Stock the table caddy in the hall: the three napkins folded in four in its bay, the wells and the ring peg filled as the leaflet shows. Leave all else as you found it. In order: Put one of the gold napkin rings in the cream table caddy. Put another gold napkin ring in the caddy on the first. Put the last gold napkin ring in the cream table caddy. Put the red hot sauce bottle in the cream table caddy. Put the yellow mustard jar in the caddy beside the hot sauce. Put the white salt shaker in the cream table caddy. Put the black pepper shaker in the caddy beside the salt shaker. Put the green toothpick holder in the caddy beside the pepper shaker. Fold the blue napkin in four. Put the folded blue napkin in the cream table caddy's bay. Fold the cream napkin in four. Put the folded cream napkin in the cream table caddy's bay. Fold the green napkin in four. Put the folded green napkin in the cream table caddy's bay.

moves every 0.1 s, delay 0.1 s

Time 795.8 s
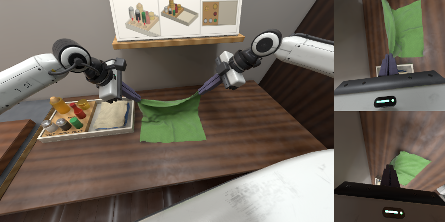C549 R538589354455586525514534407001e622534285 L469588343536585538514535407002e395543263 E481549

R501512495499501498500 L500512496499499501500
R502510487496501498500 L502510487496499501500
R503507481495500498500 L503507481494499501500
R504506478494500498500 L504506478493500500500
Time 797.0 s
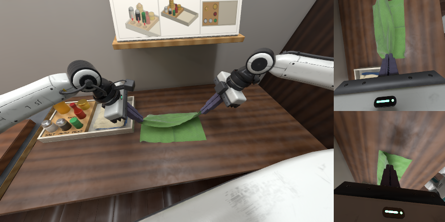C549 R541602335463593510515516402001e624535282 L472602324532593520514516402002e394547262 E481549

R501502496 L501503496499500500500
R500501499
hold
hold
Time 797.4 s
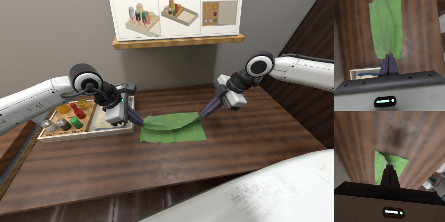C549 R541604332464593507515513402001e625536281 L473604322532593518514514402002e394548262 E481549

hold
hold
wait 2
R500499502501501500500 L500498503501500500500
R499498504 L499496507502501500500
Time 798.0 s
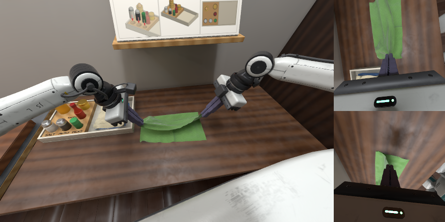C549 R541604332464593507515513402001e624536282 L473604322532593518514514402002e394548262 E481549

R499496506502501501500 L498494511504501500500
R498494509503502501500 L498492515506501500500
R498493511503502501500 L497490519507502500500
R498493512504502502500 L497490520508502500500
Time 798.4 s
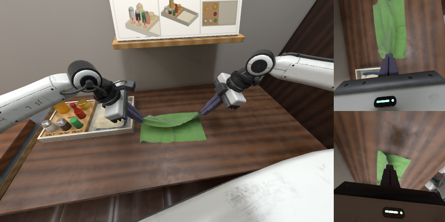C549 R541602335463592511513516402001e624536282 L472601327532592523513520403002e394547262 E481549

R498493512504502502500 L497491521508502500500
R498492512504502502500 L497492521508502501500
R498492513504501501500 L498496521509501501500
R498493514504500501500 L498500521509500501500
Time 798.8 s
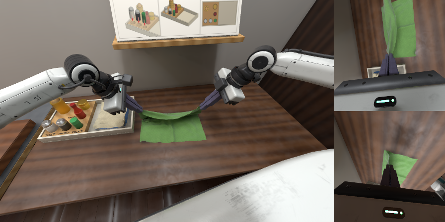C549 R540598341461590518509523403001e624535282 L471597337533588534509533406002e395546263 E481549

R497493515504500501500 L497503522509500501500
R497493516504500502500 L498504523510500501500
R497494515504500502500 L498505522510500501500
R498495513504500501500 L498505519509500501500
